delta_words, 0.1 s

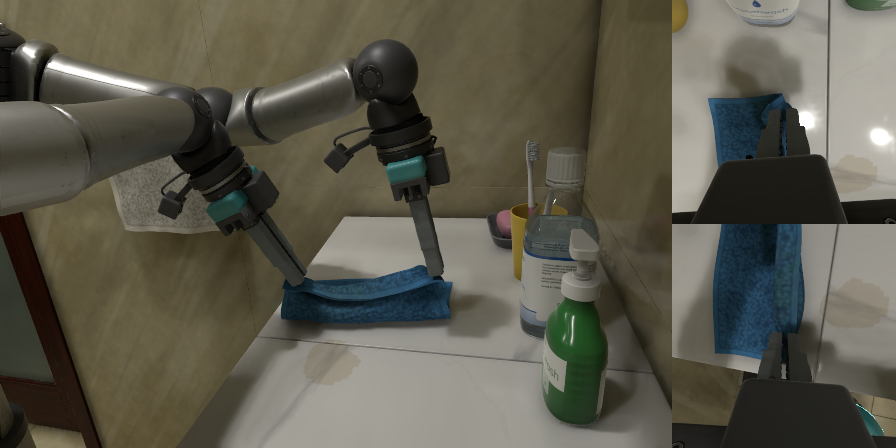R -76 272 555, 43 90 10, -21 21 -96, 4. L 96 263 532, 20 98 -5, -23 0 -97, 4. Camera 349, -3 36 93, 100 9 0

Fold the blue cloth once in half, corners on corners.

R right 6 down 14 away 25 tipaway 5 tipright 1 close 4 L right 7 down 16 away 29 tipaway 0 open 2
